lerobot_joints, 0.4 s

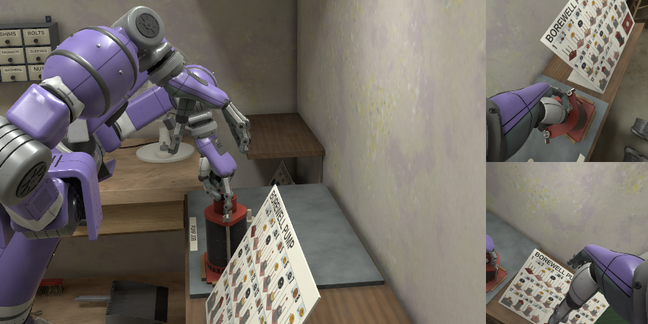R joints 35 121 51 114 117 -88 46, 378 -242 393, 0 0 -100, 100 0 0, 96, tips 15 -12 123, 21 106 124, 4 106 125, -13 107 122. L joints 147 32 -85 122 100 -86 62, 378 16 193, -30 17 -94, -81 48 34, 0, tips 33 -78 95, 28 -107 122, 5 -40 64, -10 -37 59. Torso joints 305. Base. Camera 344 -1233 707, 9 94 -33, 99 -10 -3
{"right_j1.pos": 35.3, "right_j2.pos": 121.4, "right_j3.pos": 50.6, "right_j4.pos": 114.5, "right_j5.pos": 116.7, "right_j6.pos": -88.3, "right_j7.pos": 46.1, "right_grip.pos": 100, "right_thumb_x.pos": 14.9, "right_thumb_y.pos": -12.0, "right_thumb_z.pos": 123.1, "right_index_x.pos": 21.1, "right_index_y.pos": 105.6, "right_index_z.pos": 124.2, "right_middle_x.pos": 3.9, "right_middle_y.pos": 106.3, "right_middle_z.pos": 125.3, "right_ring_x.pos": -12.5, "right_ring_y.pos": 106.7, "right_ring_z.pos": 121.6, "left_j1.pos": 146.8, "left_j2.pos": 31.7, "left_j3.pos": -84.9, "left_j4.pos": 122.3, "left_j5.pos": 100.5, "left_j6.pos": -85.6, "left_j7.pos": 62.0, "left_grip.pos": 0, "left_thumb_x.pos": 33.0, "left_thumb_y.pos": -78.1, "left_thumb_z.pos": 94.7, "left_index_x.pos": 28.0, "left_index_y.pos": -106.5, "left_index_z.pos": 122.3, "left_middle_x.pos": 5.2, "left_middle_y.pos": -40.4, "left_middle_z.pos": 64.3, "left_ring_x.pos": -10.1, "left_ring_y.pos": -37.5, "left_ring_z.pos": 58.8, "t1.pos": 304.6, "forward.pos": 0.0, "left.pos": 0.0, "turn_left.pos": 0.0}

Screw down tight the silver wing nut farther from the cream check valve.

{"right_j1.pos": 35.3, "right_j2.pos": 121.4, "right_j3.pos": 50.6, "right_j4.pos": 114.5, "right_j5.pos": 116.7, "right_j6.pos": -88.4, "right_j7.pos": 46.1, "right_grip.pos": 100, "right_thumb_x.pos": 14.9, "right_thumb_y.pos": -12.0, "right_thumb_z.pos": 123.1, "right_index_x.pos": 21.1, "right_index_y.pos": 105.6, "right_index_z.pos": 124.3, "right_middle_x.pos": 3.9, "right_middle_y.pos": 106.3, "right_middle_z.pos": 125.3, "right_ring_x.pos": -12.6, "right_ring_y.pos": 106.7, "right_ring_z.pos": 121.6, "left_j1.pos": 146.4, "left_j2.pos": 26.7, "left_j3.pos": -85.2, "left_j4.pos": 118.2, "left_j5.pos": 99.4, "left_j6.pos": -85.6, "left_j7.pos": 62.8, "left_grip.pos": 0, "left_thumb_x.pos": 32.9, "left_thumb_y.pos": -78.0, "left_thumb_z.pos": 94.7, "left_index_x.pos": 27.6, "left_index_y.pos": -109.5, "left_index_z.pos": 121.3, "left_middle_x.pos": 5.2, "left_middle_y.pos": -40.4, "left_middle_z.pos": 64.2, "left_ring_x.pos": -10.1, "left_ring_y.pos": -37.1, "left_ring_z.pos": 58.9, "t1.pos": 304.6, "forward.pos": 0.1, "left.pos": 0.0, "turn_left.pos": 0.0}
